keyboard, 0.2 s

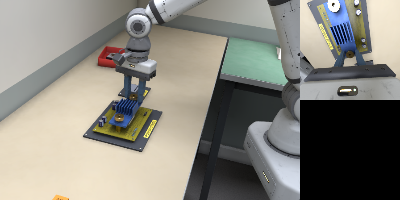R -3 474 888, 1 100 0, -89 1 46, 33. Base. Camera 540, 5 48 88, 100 -9 0

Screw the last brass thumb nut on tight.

> q26
